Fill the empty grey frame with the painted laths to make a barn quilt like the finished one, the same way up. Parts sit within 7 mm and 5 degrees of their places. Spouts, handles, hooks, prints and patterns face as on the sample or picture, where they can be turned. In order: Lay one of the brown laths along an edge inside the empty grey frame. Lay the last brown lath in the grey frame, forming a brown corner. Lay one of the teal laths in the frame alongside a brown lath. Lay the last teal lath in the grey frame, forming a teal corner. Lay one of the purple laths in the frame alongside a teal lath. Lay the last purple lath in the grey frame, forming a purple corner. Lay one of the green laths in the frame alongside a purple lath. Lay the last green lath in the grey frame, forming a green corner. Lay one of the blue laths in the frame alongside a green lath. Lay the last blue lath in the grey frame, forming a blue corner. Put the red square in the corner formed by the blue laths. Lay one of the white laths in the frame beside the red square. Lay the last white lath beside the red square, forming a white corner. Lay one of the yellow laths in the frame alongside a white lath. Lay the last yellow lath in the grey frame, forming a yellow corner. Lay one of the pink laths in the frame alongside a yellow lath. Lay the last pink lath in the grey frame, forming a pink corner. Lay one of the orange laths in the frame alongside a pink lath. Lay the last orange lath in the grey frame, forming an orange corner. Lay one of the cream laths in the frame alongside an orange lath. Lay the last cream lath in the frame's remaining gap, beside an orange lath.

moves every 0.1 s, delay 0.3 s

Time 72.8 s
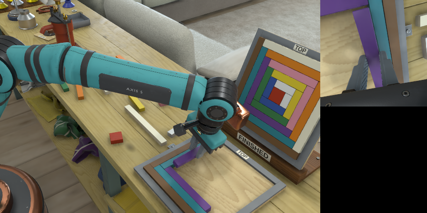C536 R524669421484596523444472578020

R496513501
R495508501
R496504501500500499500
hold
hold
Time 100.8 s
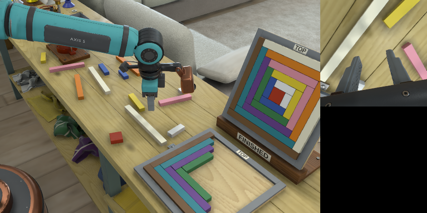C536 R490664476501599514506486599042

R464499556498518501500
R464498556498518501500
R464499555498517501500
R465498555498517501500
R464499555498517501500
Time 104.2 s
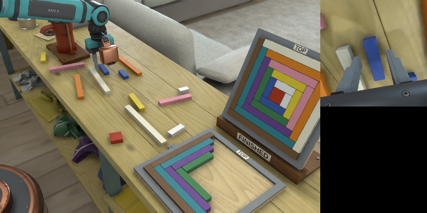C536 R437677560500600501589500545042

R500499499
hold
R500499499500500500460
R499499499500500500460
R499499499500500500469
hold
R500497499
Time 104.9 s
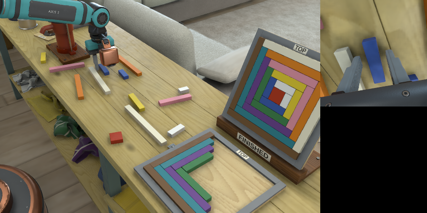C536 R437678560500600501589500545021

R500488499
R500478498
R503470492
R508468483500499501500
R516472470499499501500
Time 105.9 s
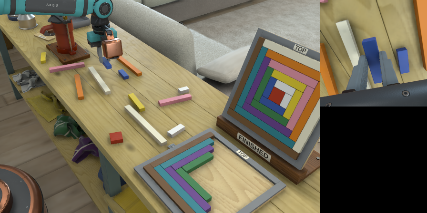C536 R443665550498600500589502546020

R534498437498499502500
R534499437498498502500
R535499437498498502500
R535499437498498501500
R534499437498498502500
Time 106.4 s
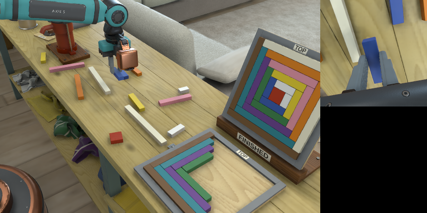C536 R457663523495600498587506548020

R534499438
R534500438498499502500
R534499438498499502500
R534499437498498502500
R534499437498498502500
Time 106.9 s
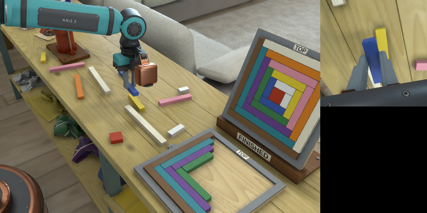C536 R474663494491600496586510551020

R534499438498498501500
R534500438498498501500
R534499438498498501500
R534499438498499502500
R534499438498499502500
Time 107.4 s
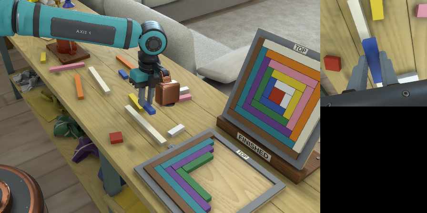C536 R488663469488599494584513552020

R534499439498498502500
R534500438498498502500
R533500438498498502500
R534502438498499502500
R533503440498498502500
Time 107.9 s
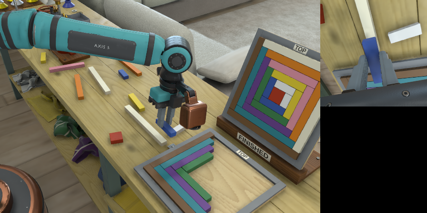C536 R505663440485599492582517554020

R532504442
R529505446498498501500
R524507454498498501500
R519509463498498502500
R513508475
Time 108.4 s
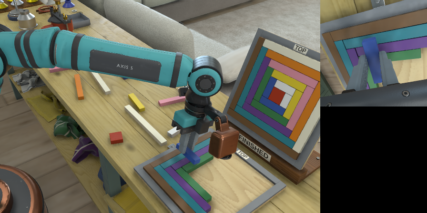C536 R518665416483598490581520556020

R507507485
R503504493499500500500
hold
hold
hold
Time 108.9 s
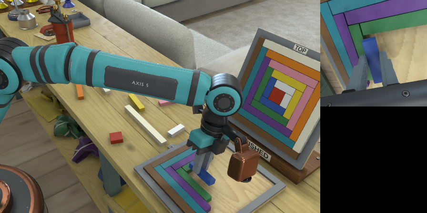C536 R525669403481597487579523557020

hold
hold
R498498502
R498497502
R498497502
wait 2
R498505500499500501500
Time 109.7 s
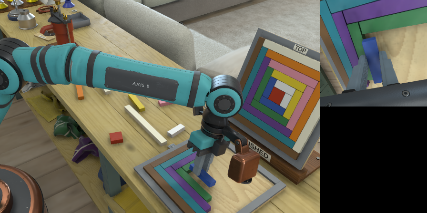C536 R525669403481597487579523557020

R497512500498500502500
R496516500
R496513501
R495508501
R496504501
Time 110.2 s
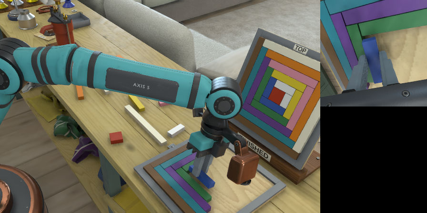C536 R525673403479597486579526556020

hold
hold
hold
R499499501500500500522
hold
hold
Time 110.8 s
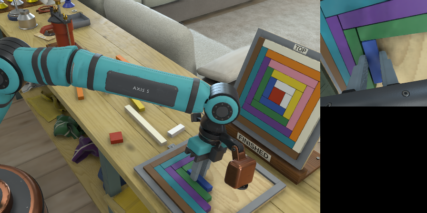C536 R524675403479597485579526556020

R498498500
hold
R494498497
R490498494
R490498494
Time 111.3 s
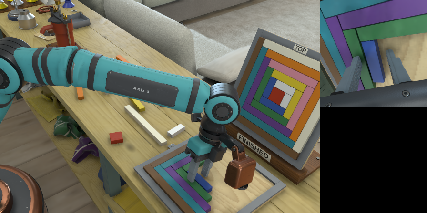C536 R524675403479597485579526556042

hold
hold
hold
hold
R501496502
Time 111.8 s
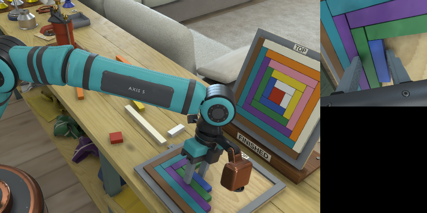C536 R521675401479597485579526556042

R503493503
R503488503
R500483503
R496479508
R492477516501500499500
R487480529501501498500
R481483541502501498500
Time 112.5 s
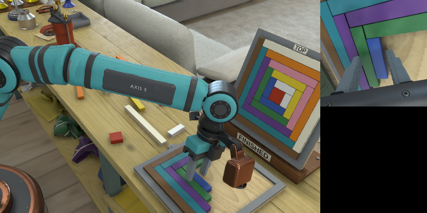C536 R522672402479597485579526556042

R477488551501501498500
R474492557502501498500
R473496561502502498500
R472497561502502497500
R472498561502502497500
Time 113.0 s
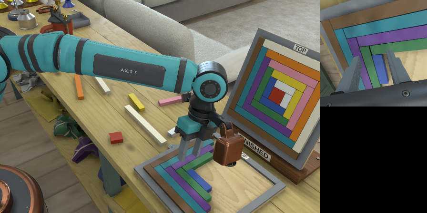C536 R516665417481597487580523556042

R473499562502501497500
R473499562502501498500
R473499562502501498500
R472498561502502498500
R472498561502502497500
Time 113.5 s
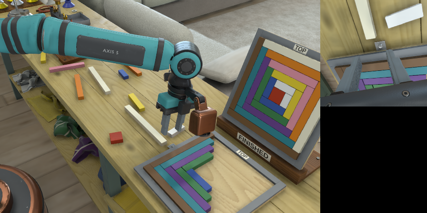C536 R504664444485598490582518554042

R473498561502502497500
R473499562502501497500
R473499562502501498500
R473498562502501498500
R472499561502501498500
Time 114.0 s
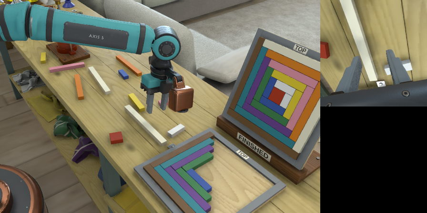C536 R493664470488599492584514553042

R472498561502501497500
R472499561502502497500
R473499561502502497500
R473500561502502498500
R473500561502501498500
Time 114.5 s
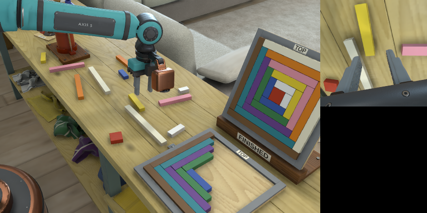C536 R482664494491599494585511552042

R473502561502501498500
R473504561502501498500
R474507558502501497500
R476509554502501497500
R480512545502501498500
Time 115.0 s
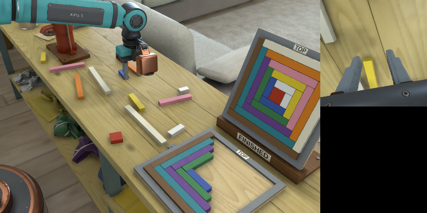C536 R471665521495600496586506550042

R484513537502502498500
R489513525
R493511515502501498500
hold
R498502502
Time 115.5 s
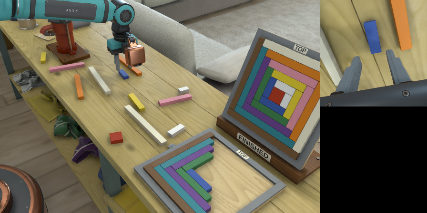C536 R461670543499600498587502548042

hold
hold
R500499499
hold
hold
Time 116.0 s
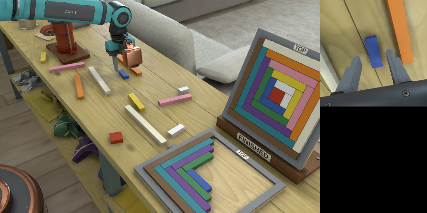C536 R460673547500600500588500548042

R500499499
R501499498
hold
hold
R499499499
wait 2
R499506500
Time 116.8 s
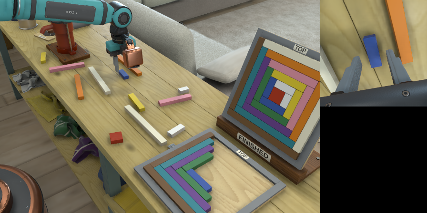C536 R460673547500600500588500548042

R499512500500500501500
R499515500
R499511500
hold
R499501499
hold
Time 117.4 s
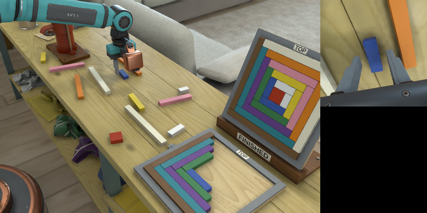C536 R460677547499600500588501548042

hold
R499499499500500500460
R499499500500500500460
R499499500500500500460
hold
hold
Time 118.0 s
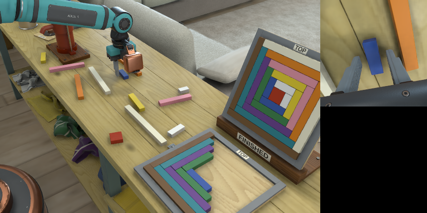C536 R460678547499600500588501548040

hold
R499493499
R499483499
R502473495500498499500
R506468489501495499500
R512470477501490498500
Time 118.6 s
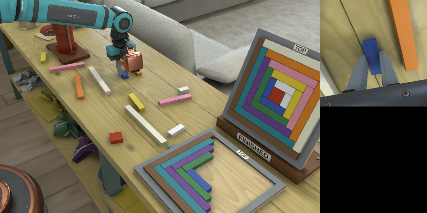C536 R460677547499600500588501548020

R518475465501485498500
R524481453501481498500
R529487445502480498500
R531493440502480498500
R532496438502480497500
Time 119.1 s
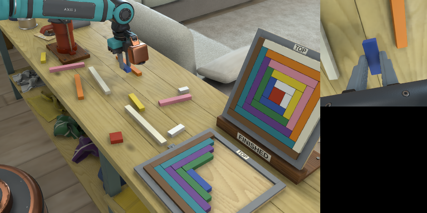C536 R466665537501600501579498561020

R532498438502480497500
R532498438502480497500
R532499438502480498500
R531499438502480498500
R531499438502480498500
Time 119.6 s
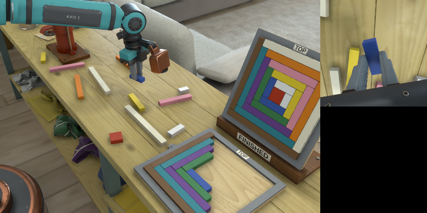C536 R478663513503600506559494580020

R531499439502480498500
R531499439502480499500
R531499439502480499500
R531498439503480499500
R531498439503480499500
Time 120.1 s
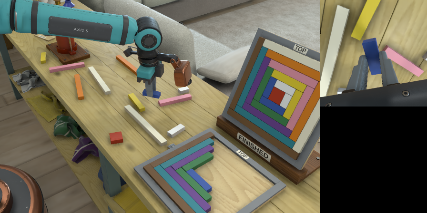C536 R492663486503599510532489594020

R530498439503480499500
R530499439502480500500
R530499439502480500500
R531500439502480500500
R530501439503480500500
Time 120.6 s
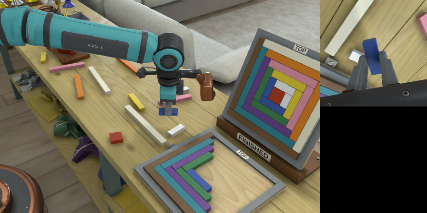C536 R506663460500599515502485599020

R530502439503480500500
R529503440503480501500
R527505443502480501500
R524507450502480501500
R519508459502481501500
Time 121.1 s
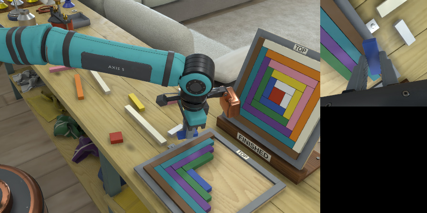C536 R520664433494598519472480594020

R514508470502484501500
R508508480501487501500
R504505489501491501500
hold
hold
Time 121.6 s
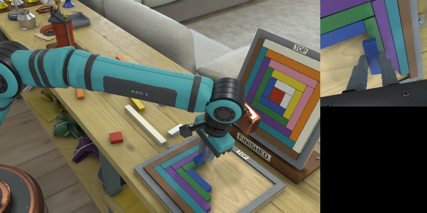C536 R530668413487597520446476581020

hold
hold
R499499500
hold
R498499501
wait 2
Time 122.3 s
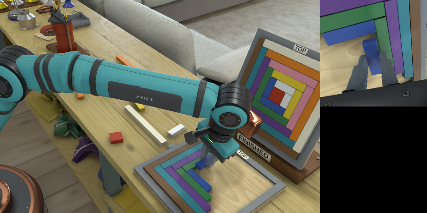C536 R531669412485597520443475579020

R498498501
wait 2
R498504501
R498510501501500501500
R497514501
R496513501
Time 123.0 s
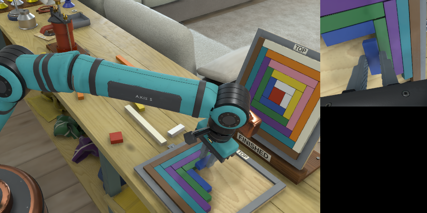C536 R530669412485597520443475579020

R495508501
R495503501
hold
R498500500
hold
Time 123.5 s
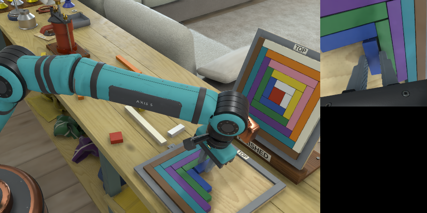C536 R529675413484597521444474578020

hold
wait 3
R499497501
hold
hold
hold
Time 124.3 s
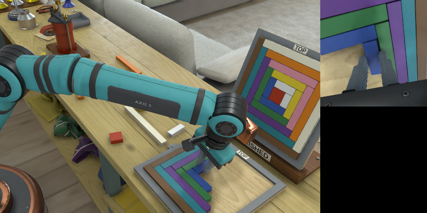C536 R529675413484597521444474578020

R498498500500500500522
hold
hold
hold
R499499501
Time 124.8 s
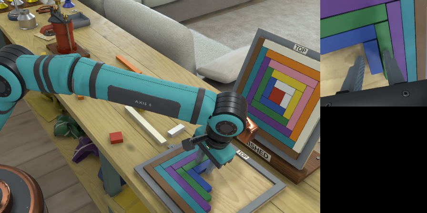C536 R529675413484597521444474578042

R496499505
R493498509
R493498508
hold
R498499501
hold
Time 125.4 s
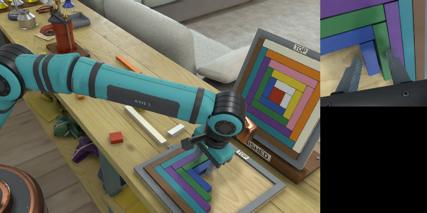C536 R528675414484597521444474578042

hold
R500496499500500499517
R501494497
R501488497
R499483499499501500500
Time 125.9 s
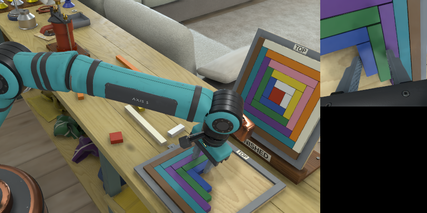C536 R527675415484597521444474578048

R493478503499502500500
R485477508498503499500
R473480514497505498500
R462483520496507497500
R452488526496508497500
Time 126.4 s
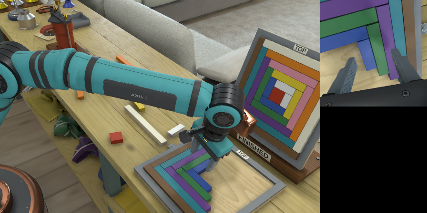C536 R526669415485597520445475580059

R447492529495508497500
R444496530495508497500
R443498530495508497500
R442499530496508497500
R442500530495508497500
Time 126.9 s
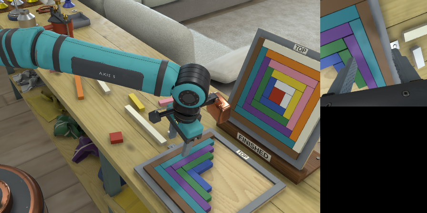C536 R509664424491598515452482586059

R442502530495508498500
R443504530495508498500
R445507528495508498500
R449509526495508498500
R457511522495508498500
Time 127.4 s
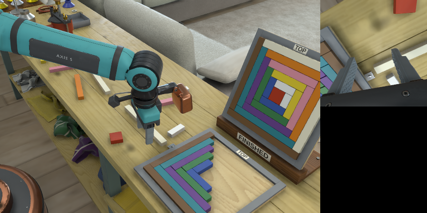C536 R482665438496600508464491593059

R465513518496507499500
R476513512497506499500
R484511508498505500500
R492506503
R496503501499501500500
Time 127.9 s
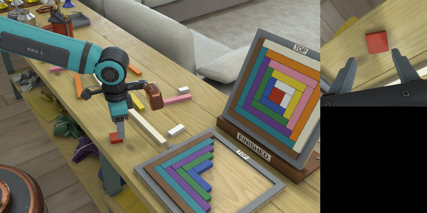C536 R464671447500600501475498597059

hold
hold
R499498501
R499499501
R500505501
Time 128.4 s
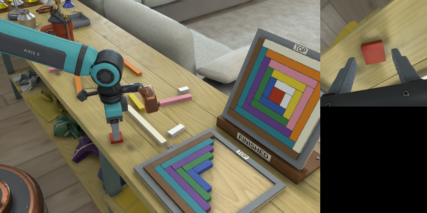C536 R463673448500600500477500597059

R500512501500500499500
R500514500
R499511500
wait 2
R499499501
hold
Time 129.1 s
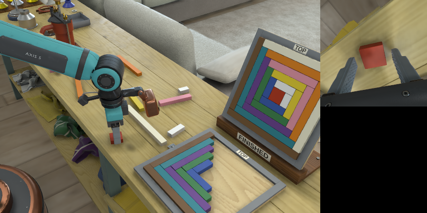C536 R463677448500600500477500597059

hold
R499499500
hold
R499500500
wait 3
R499498500500500500460
R499498500500500500460
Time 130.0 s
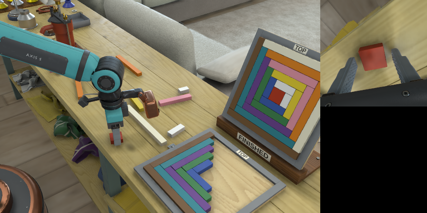C536 R463678448500600500477500597059

R499499500500500500460
R499499500500500500490
R499497500500500500490
R499489500500500500490
R500478500500501500500
R505469497499504500500
